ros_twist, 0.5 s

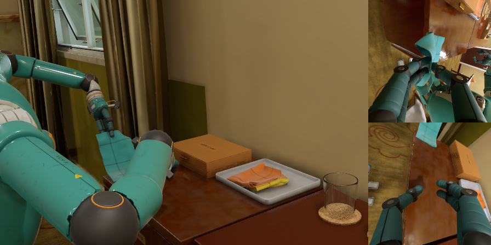R 399 -159 111, 34 71 -61, 87 1 50, 27, tips 0 -23 146, 12 21 147, -12 22 146. L 455 320 110, 2 -68 -73, 1 -73 68, 0, tips 0 9 147, 12 -8 149, -12 -7 148. Base. Camera -33 -1063 520, 48 84 -26, 86 -51 -7

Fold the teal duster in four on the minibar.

right_twist: {linear: {x: 0.000, y: 0.000, z: 0.000}, angular: {x: 0.00, y: 0.00, z: 0.00}}
right_gripper: {position: 0.027}
right_thumb: {thumb_x: 0.000, thumb_y: 0.000, thumb_z: 0.000}
right_index: {index_x: 0.000, index_y: 0.000, index_z: 0.000}
right_middle: {middle_x: 0.000, middle_y: 0.000, middle_z: 0.000}
left_twist: {linear: {x: 0.002, y: 0.001, z: 0.004}, angular: {x: 0.03, y: 0.01, z: -0.01}}
left_gripper: {position: 0.000}
left_thumb: {thumb_x: 0.000, thumb_y: 0.000, thumb_z: 0.000}
left_index: {index_x: 0.000, index_y: 0.000, index_z: 0.000}
left_middle: {middle_x: 0.000, middle_y: 0.000, middle_z: 0.000}
cmd_vel: {linear: {x: 0.000, y: 0.000}, angular: {z: 0.000}}
